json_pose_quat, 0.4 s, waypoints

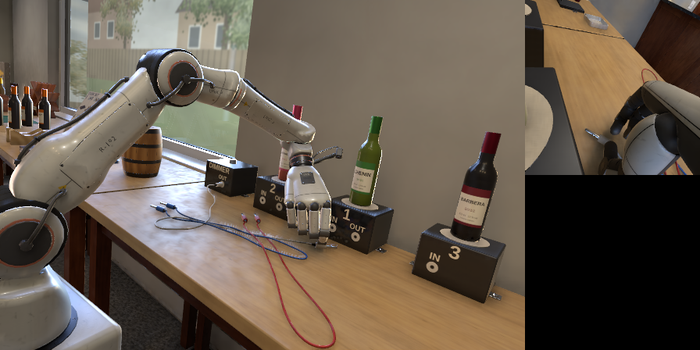R 631 -255 18, 12 -16 -98, -79 -62 0, 4, tips 25 48 155, 25 85 157, 9 62 105, -14 57 94, -30 56 85. Base. Camera -134 -574 348, 81 55 -21, 58 -80 13
{"arm": {"position": [0.631, -0.255, 0.018], "rotation": [0.047, 0.894, -0.436, 0.091], "gripper": 0.004, "thumb": [0.025, 0.048, 0.155], "index": [0.025, 0.085, 0.157], "middle": [0.009, 0.062, 0.105], "ring": [-0.014, 0.057, 0.094], "little": [-0.030, 0.056, 0.085]}, "base": [0.000, 0.000, 0.000]}

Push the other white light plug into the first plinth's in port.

{"arm": {"position": [0.632, -0.254, 0.011], "rotation": [0.047, 0.896, -0.432, 0.091], "middle": [0.009, 0.062, 0.106]}}
